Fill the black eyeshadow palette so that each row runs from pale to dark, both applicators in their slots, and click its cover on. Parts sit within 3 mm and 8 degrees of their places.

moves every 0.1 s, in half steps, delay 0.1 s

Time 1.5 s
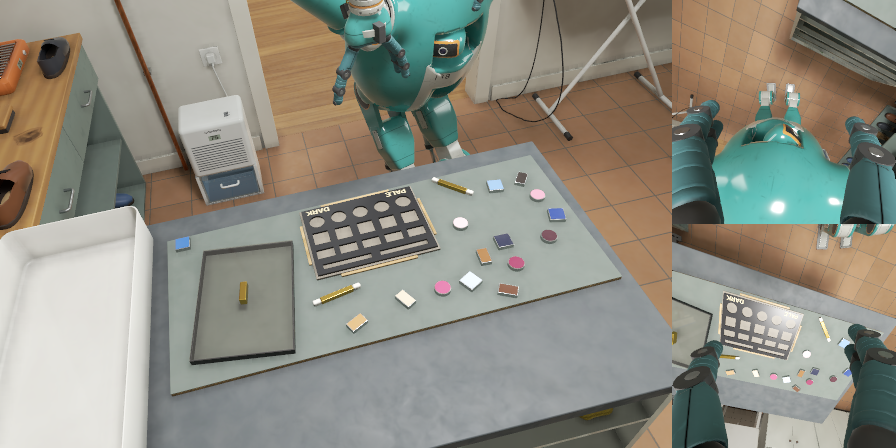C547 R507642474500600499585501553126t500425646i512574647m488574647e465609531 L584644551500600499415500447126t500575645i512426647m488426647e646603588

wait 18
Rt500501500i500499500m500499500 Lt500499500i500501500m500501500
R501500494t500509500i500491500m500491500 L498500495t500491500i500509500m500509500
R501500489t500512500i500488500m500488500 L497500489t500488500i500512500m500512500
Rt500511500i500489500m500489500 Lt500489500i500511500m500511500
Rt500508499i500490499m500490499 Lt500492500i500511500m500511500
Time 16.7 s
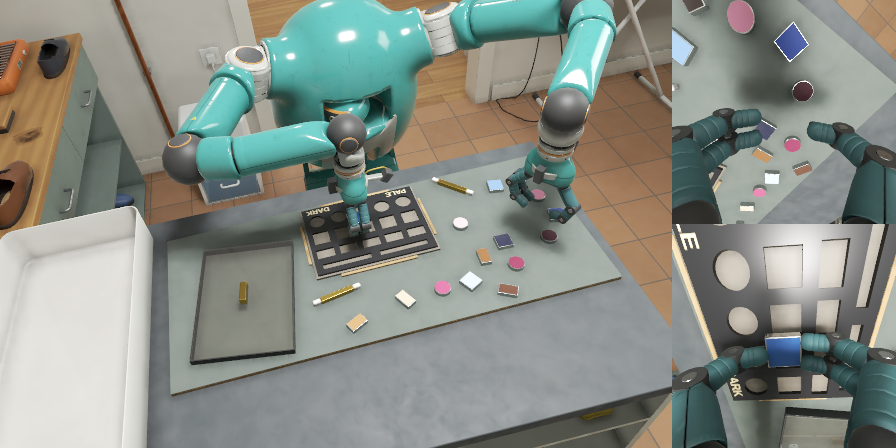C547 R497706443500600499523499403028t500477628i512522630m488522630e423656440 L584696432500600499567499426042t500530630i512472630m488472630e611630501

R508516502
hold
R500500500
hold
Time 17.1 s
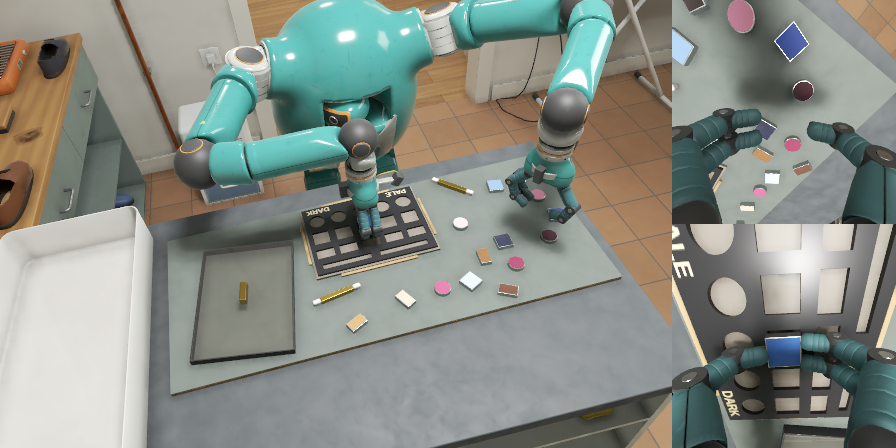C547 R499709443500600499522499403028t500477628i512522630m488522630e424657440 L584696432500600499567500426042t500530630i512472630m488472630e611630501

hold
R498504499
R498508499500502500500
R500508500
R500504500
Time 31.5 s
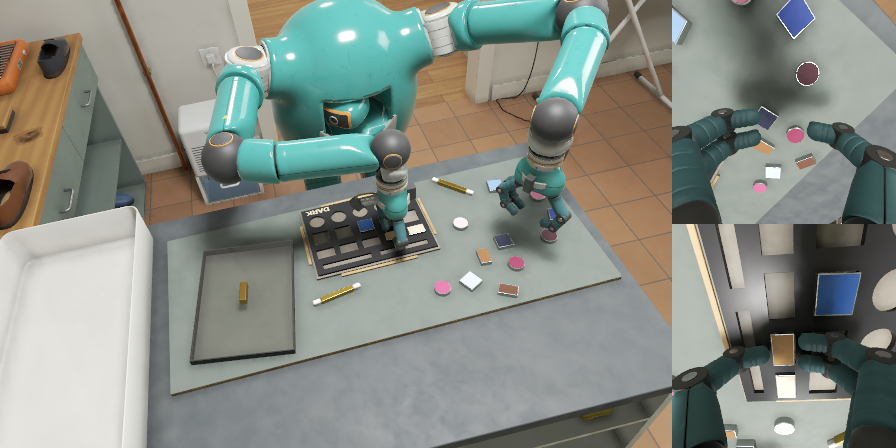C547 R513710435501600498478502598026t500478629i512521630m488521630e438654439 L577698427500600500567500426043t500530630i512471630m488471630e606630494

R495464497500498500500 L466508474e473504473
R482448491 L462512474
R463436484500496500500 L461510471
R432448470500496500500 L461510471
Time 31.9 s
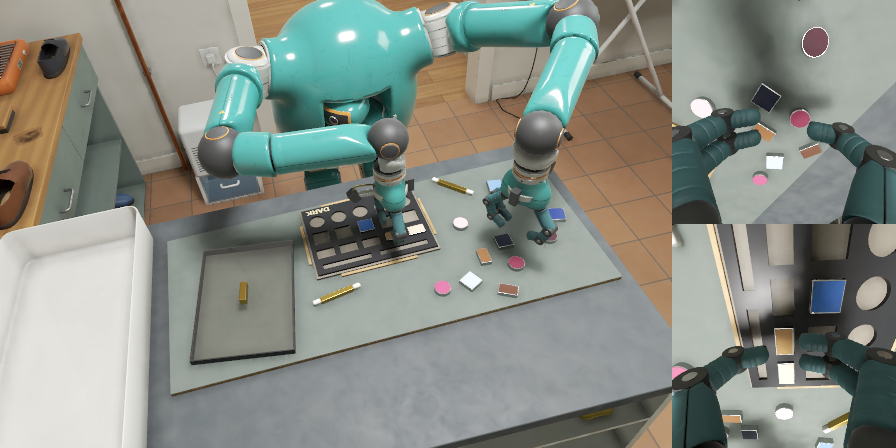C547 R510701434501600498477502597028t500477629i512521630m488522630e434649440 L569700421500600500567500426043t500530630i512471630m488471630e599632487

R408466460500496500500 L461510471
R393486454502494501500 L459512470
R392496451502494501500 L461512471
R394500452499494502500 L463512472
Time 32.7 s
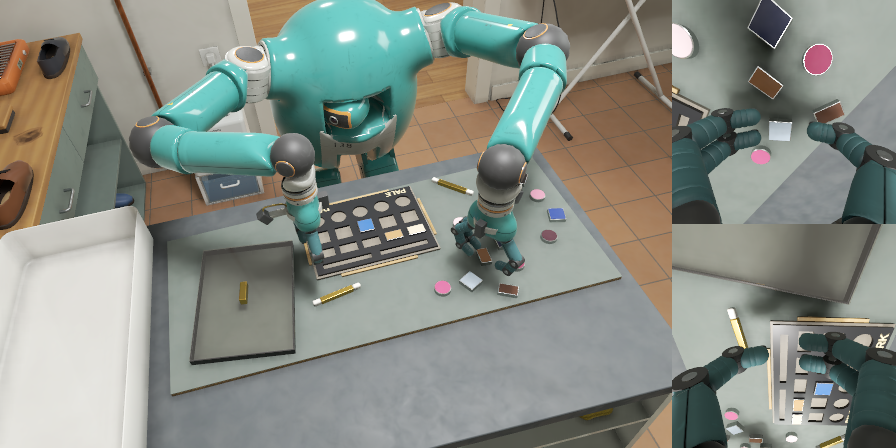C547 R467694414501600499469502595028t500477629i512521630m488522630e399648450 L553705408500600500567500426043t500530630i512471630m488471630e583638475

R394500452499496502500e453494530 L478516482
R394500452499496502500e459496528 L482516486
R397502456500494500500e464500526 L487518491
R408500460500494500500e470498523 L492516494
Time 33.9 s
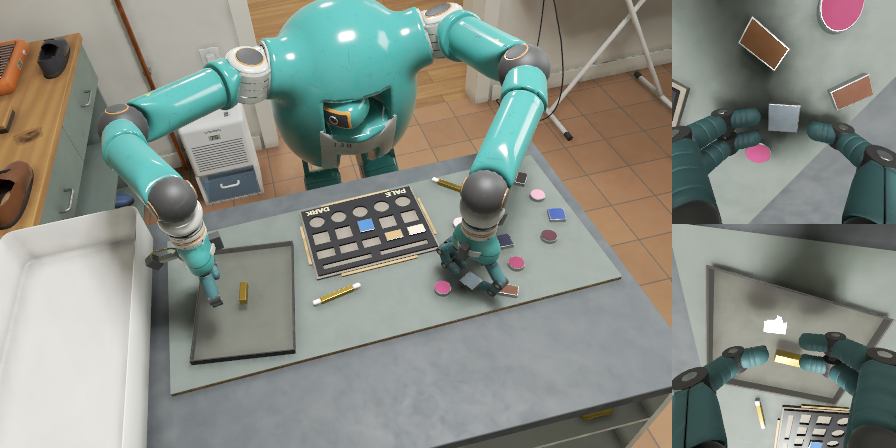C547 R427694396500600499463501593028t500477629i512521630m488522630e386647458 L548712404500600500567500426043t500530630i512471630m488471630e577643472

L500500500
L501510503t500491500i500508500m500508500
L503528504500504500500t500487500i500512500m500512500
L503532504i500512500m500512500
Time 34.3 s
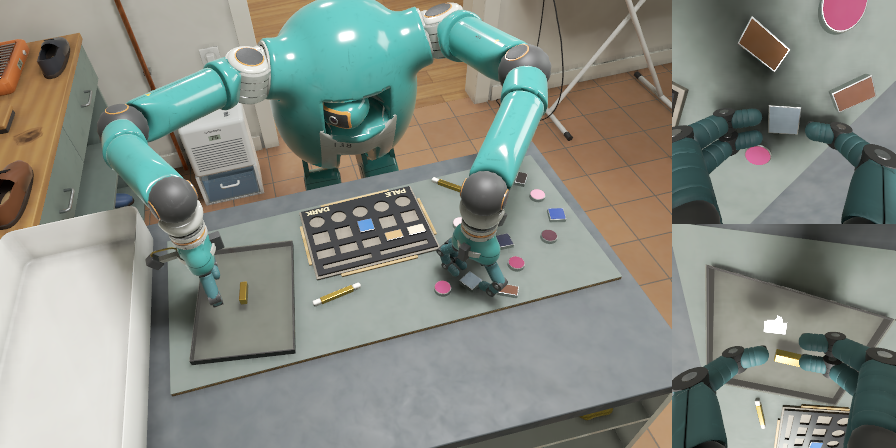C547 R427694397500600499463501593028t500477629i512521630m488522630e386647458 L548714405500600500566500425030t500524630i512476631m488476631e578644472

L502520501t500501499i500500499m500500499
Lt500500498i500500499m500500499
L502510501500500500500t500498497i500501498m500501498
hold
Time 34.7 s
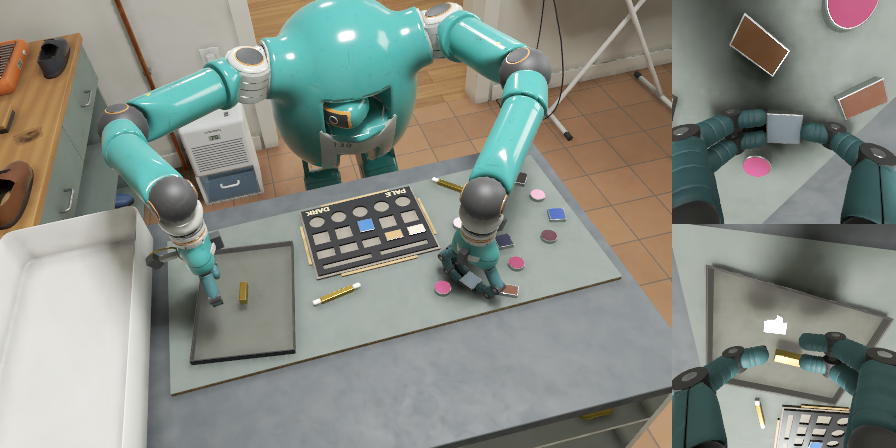C547 R427694397500600499463501593028t500477629i512521630m488522630e386647458 L548716405500600500566500425029t500523628i512477629m488477630e578644472

Lt500496500i500503500m500503500
Lt500496500
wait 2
L500498500500502500500
L499486502500508500500
L495470509500528500500t500496499i500504499m500504499
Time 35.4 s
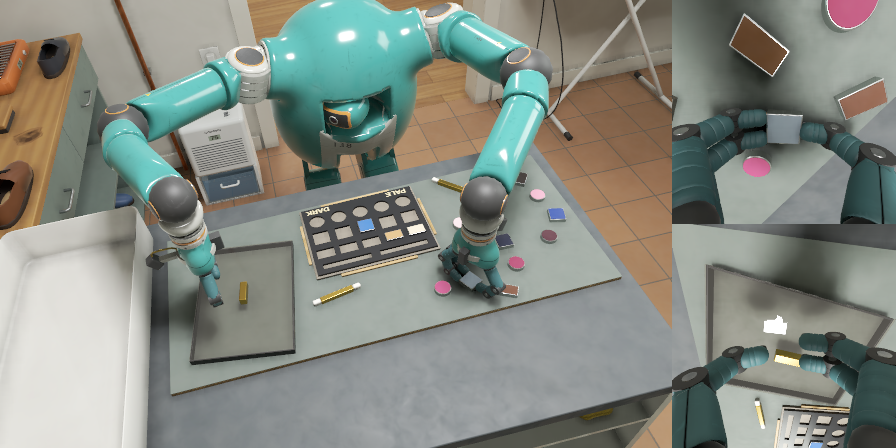C547 R428694396500600499463501593028t500477629i512521630m488522630e386648458 L548715405500600500565500424028t500523629i512477630m488477630e579644472

L490458520500548500500
L479462536500566500500
L470470554500576500500e523468516
L464482567500580500500
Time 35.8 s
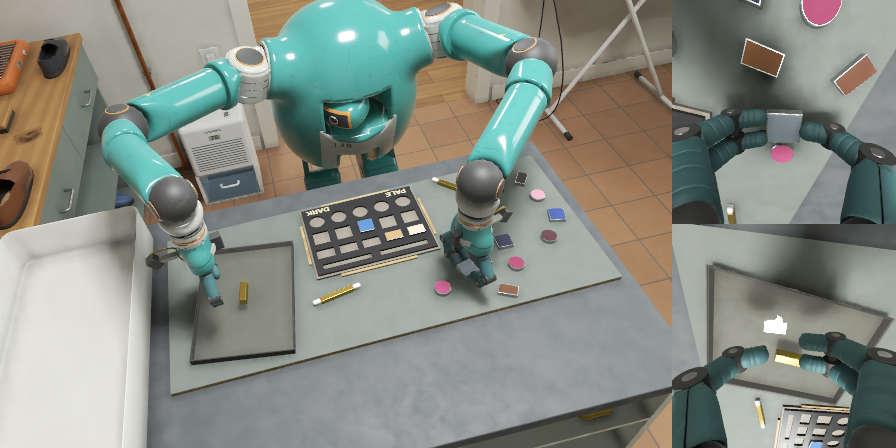C547 R428694397500600499463501593028t500477629i512521630m488522630e386647458 L545708411500600500530500405028t500523629i512478630m488478630e583638475

L459492571500580500500
L457498575500582500500
L457500575501582498500
L459502576503580499500
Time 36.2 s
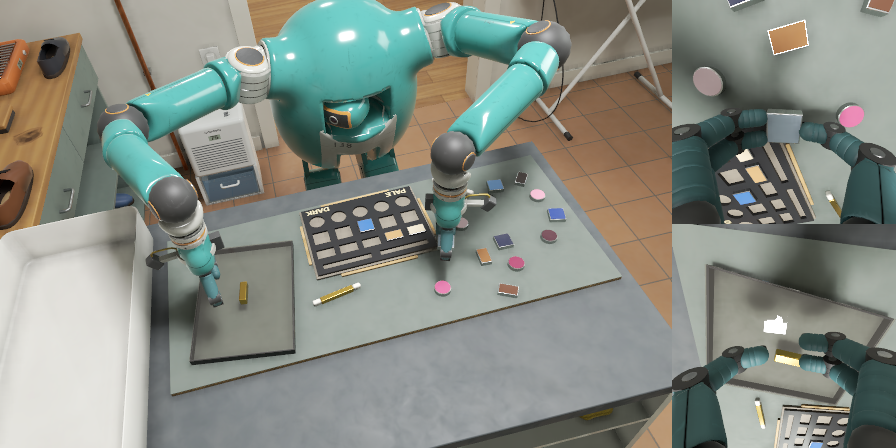C547 R428694396500600499463501593028t500477629i512521630m488522630e386647458 L536706426500600499469499405028t500523629i512478630m488478630e588635479

L457502575502582501500e506494505
L463504568502582501500e501494503
L467506560500578500500
L473514549500572500500
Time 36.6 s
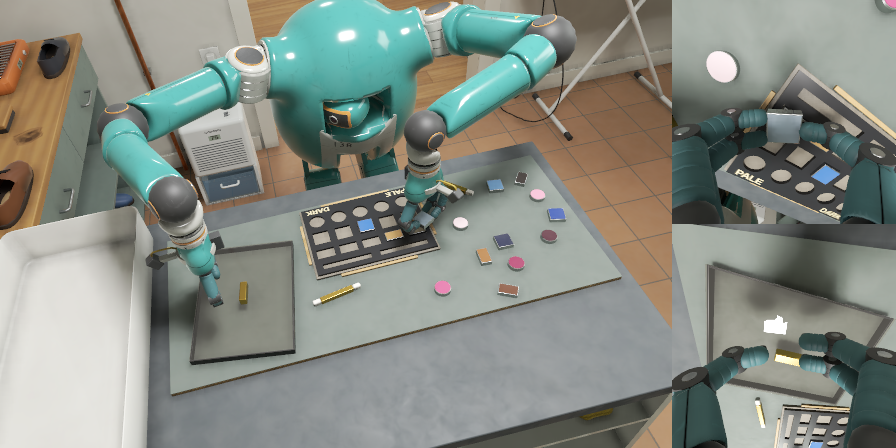C547 R428694397500600499463501593028t500477629i512521630m488522630e386647459 L527706442500600500420500440028t500523629i512478630m488478630e589634480

L480518535503560499500
L488518519503540499500
L495516506502520501500
L499508502499508502500
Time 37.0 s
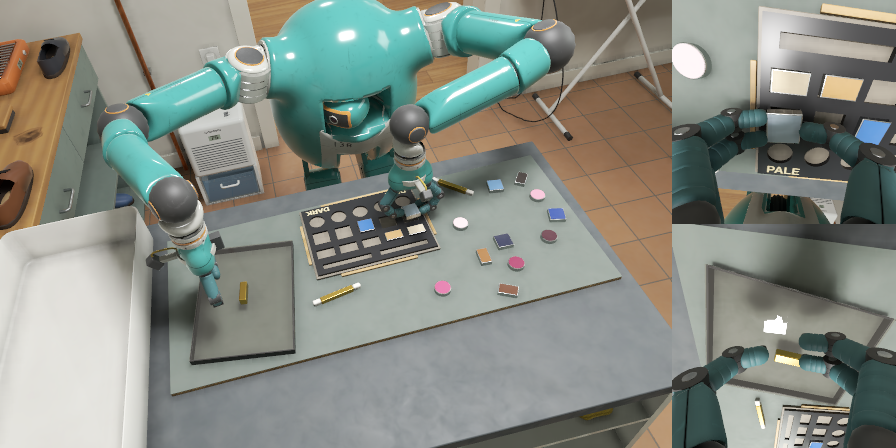C547 R428694396500600499463501593028t500477629i512521630m488522630e386647458 L523710448501600500403501475028t500523629i512478630m488478630e589637478

L500504500500502500500
hold
L500500500
L500500500
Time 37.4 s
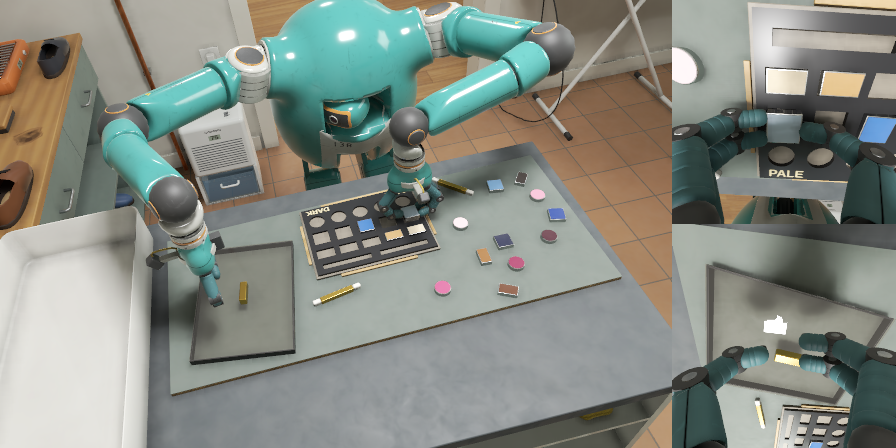C547 R428694396500600499463501593028t500477629i512521630m488522630e386647458 L523711449501600500403501477028t500523629i512478630m488478630e589637478

L499506502
L499510506
L499510506
hold
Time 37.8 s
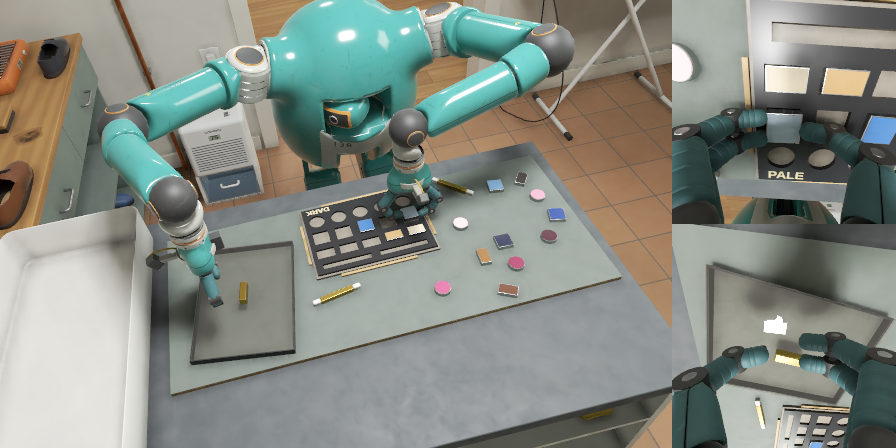C547 R428694396500600499463501593028t500477629i512521630m488522630e386647458 L523712450501600500403501477028t500523629i512478630m488478630e589638478

L500502500
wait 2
Lt500498499i500502499m500502499
L501502498t500501500i500501500m500501500
Lt500502500i500498500m500498500
Lt500503500i500497500m500497500
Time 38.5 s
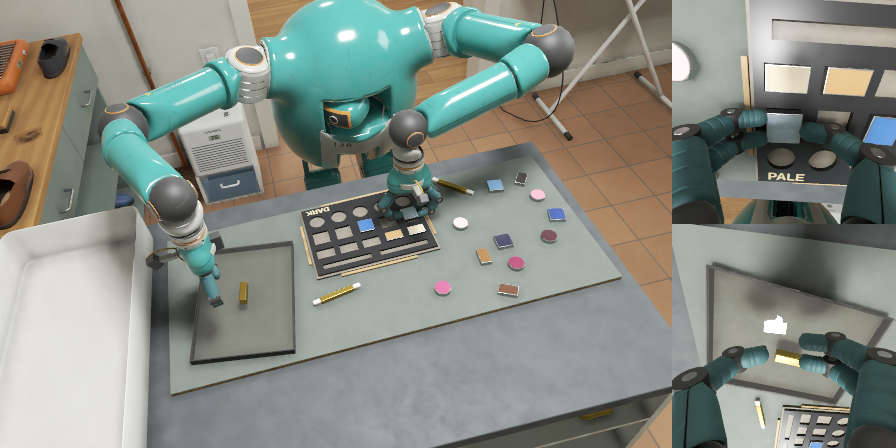C547 R428694397500600499463501593028t500477629i512521630m488522630e386647458 L523713449501600500403501477029t500524629i512477630m488477630e589638478

Lt500504500i500495500m500495500
L500500500t500506501i500494500m500494500
L500496500t500506501
L502490501
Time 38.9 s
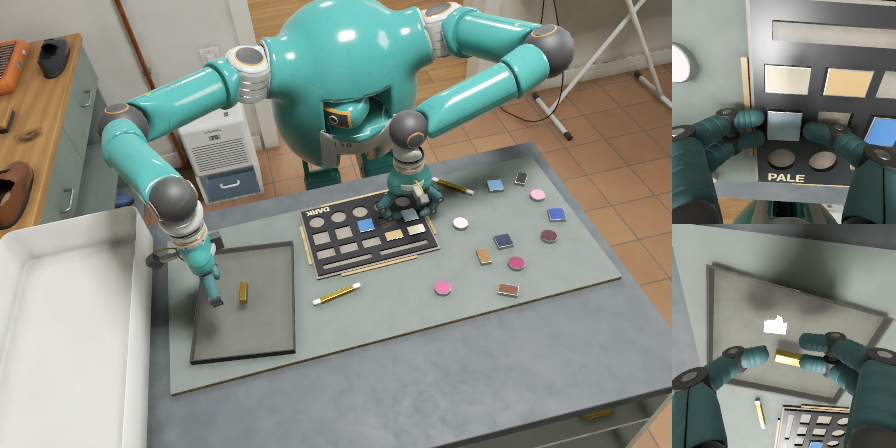C547 R428694397500600499463501593028t500477629i512521630m488522630e386647458 L523713449501600500403501477039t500528629i512472630m488472630e589638478

L505480503500498500500t500502500i500499500m500499500
L512472506500494500500
L536474514500474500500t500499500e533476528
L562480523500454500500t500499500e554478543
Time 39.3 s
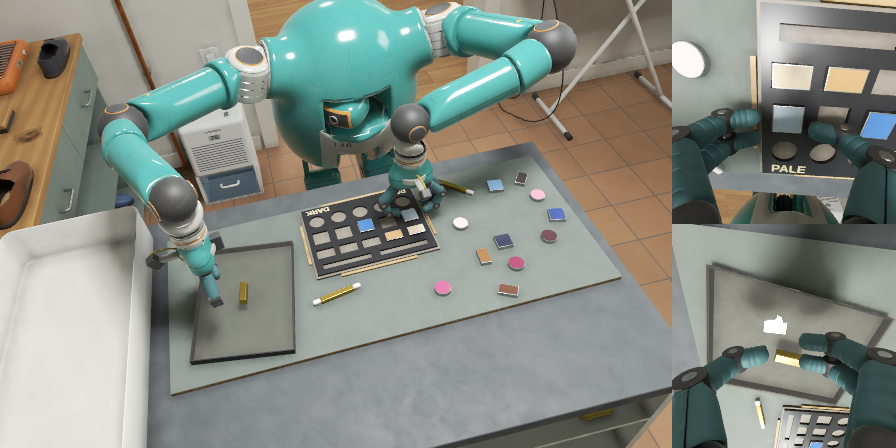C547 R427694396500600499463501593028t500477629i512521630m488522630e386647459 L525708450501600500404501472044t500532630i512470630m488471630e592634481

L586488530500438500500e569484558
L598496537500426500500e578488571
L603498540500422500500
L603500540500422500500
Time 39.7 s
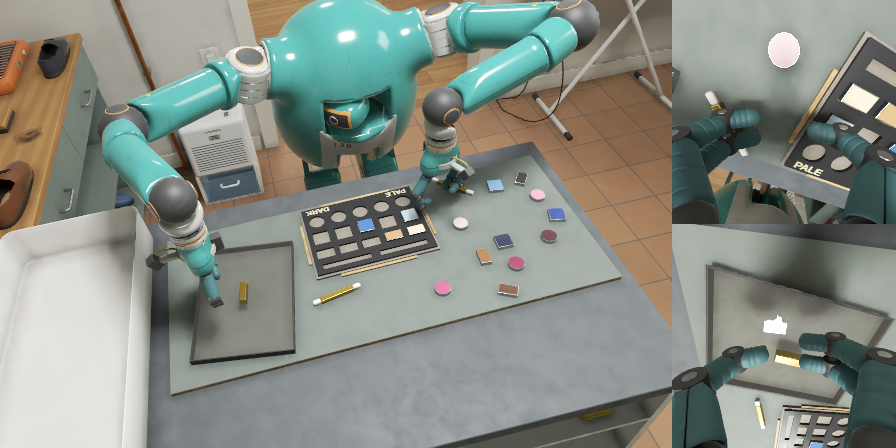C547 R428694396500600499463501593028t500477629i512521630m488522630e386647458 L544706458500600500428500430043t500531630i512470630m488471630e609632497

L602502539501424498500
L598506537501424498500
L583514531500430500500
L564522524500440500500e529508558
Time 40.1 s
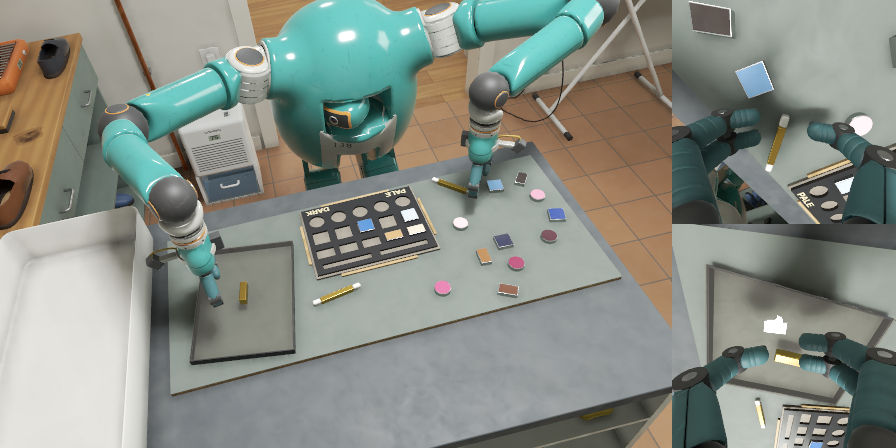C547 R428694396500600499463501593028t500477629i512521630m488522630e386647458 L565707466500600500479500402043t500531630i512470630m488471630e621634516

L537524512501462498500
L514522503501482498500
L504516502500492500500
L500504500500498500500
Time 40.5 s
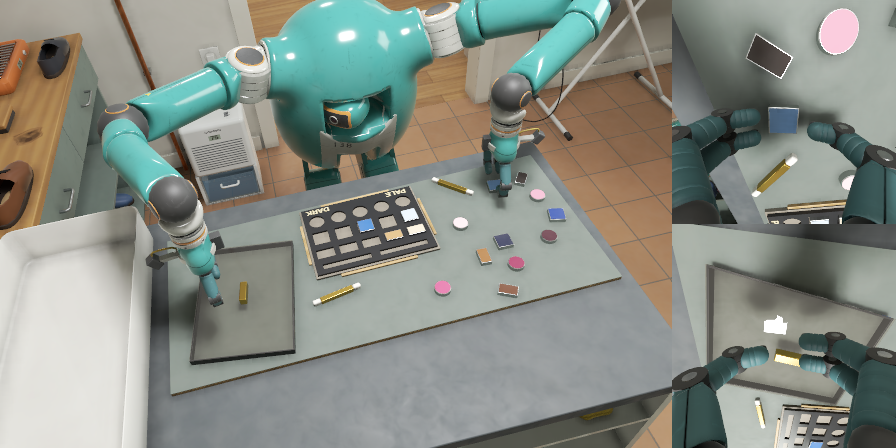C547 R427694396500600499463501593028t500477629i512521630m488522630e386647458 L572712469500600500503500400043t500531630i512470630m488471630e623635520

L500500500
hold
L500502500t500495500i500504500m500504500
L497516501t500487500i500512500m500512500
L496528503i500512500m500512500
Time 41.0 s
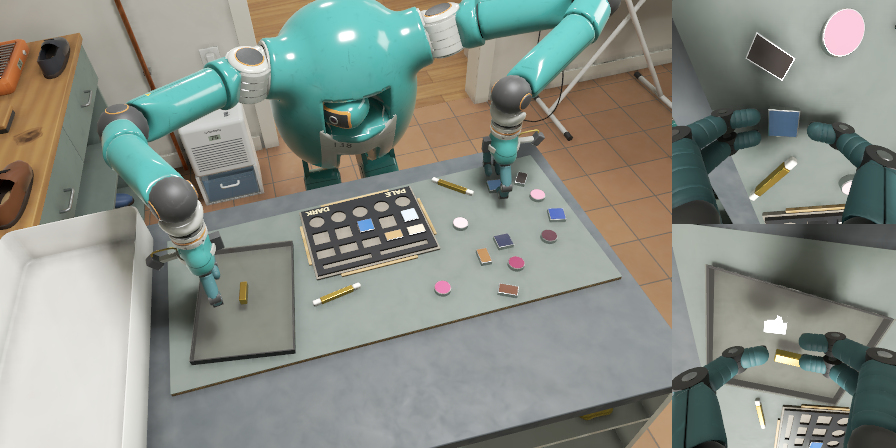C547 R428694396500600499463501593028t500477629i512521630m488522630e386647458 L572712469500600500504500400039t500528630i512472630m488472630e623635519

L497524501t500501499i500500499m500500499
Lt500501498i500499499m500499499
L500508500t500498498i500501499m500501499
hold
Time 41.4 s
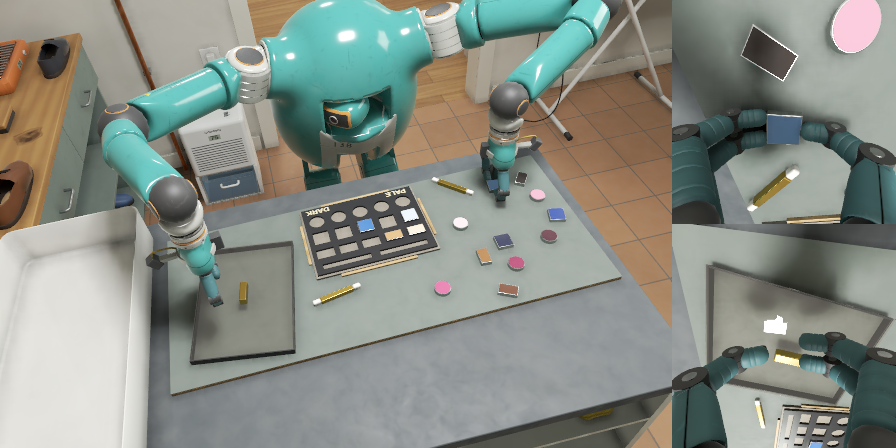C547 R428694397500600499463501593028t500477629i512521630m488522630e386647458 L572716469500600500504500400030t500524628i512477629m488477629e623636518

Lt500496500i500504500m500504500
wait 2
L498490499t500496499
L495474497
L474458489500498500500
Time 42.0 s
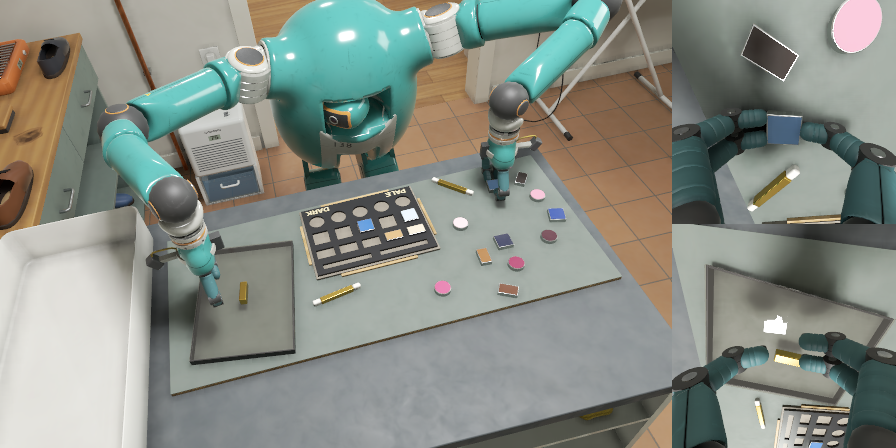C547 R428694396500600499463501593028t500477629i512521630m488522630e386647458 L571714469500600500504500400028t500523629i512478630m488478630e623636518

L448454482500494500500i500504499m500504499
L420466472500492500500e456474432
L404482464500492500500e440474415
L396494462500492500500e429482410
